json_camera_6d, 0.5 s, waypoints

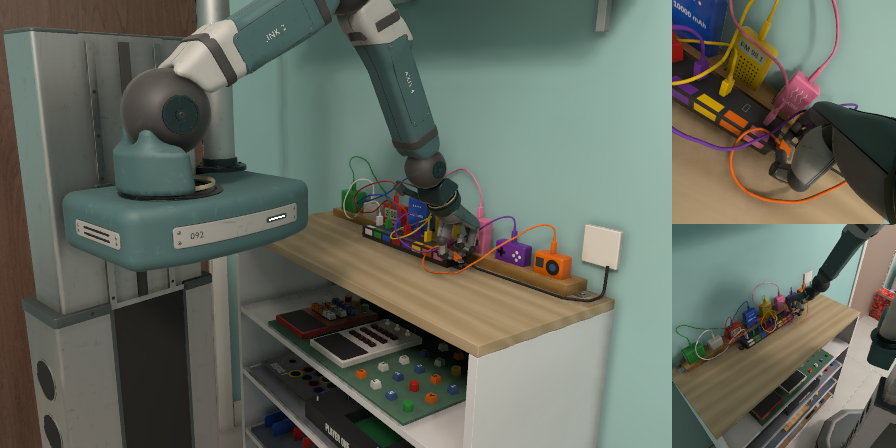R 246 75 1188, -5 95 32, 88 -11 46, 4, tips 18 33 106, 18 60 108, 7 45 63. Base. Camera 376, 1 -97 -24
{"arm": {"position": [0.246, 0.075, 1.188], "rotation": [-0.471, -0.303, 0.828, 0.881, -0.110, 0.461], "gripper": 0.004, "thumb": [0.018, 0.033, 0.106], "index": [0.018, 0.060, 0.108], "middle": [0.007, 0.045, 0.063]}, "base": [0.000, 0.000, 0.000]}

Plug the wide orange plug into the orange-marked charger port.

{"arm": {"position": [0.246, 0.081, 1.189], "rotation": [-0.470, -0.301, 0.830, 0.881, -0.109, 0.460], "gripper": 0.000, "thumb": [0.018, 0.037, 0.104], "index": [0.019, 0.055, 0.106], "middle": [0.007, 0.044, 0.064]}, "base": [0.000, 0.000, 0.000]}
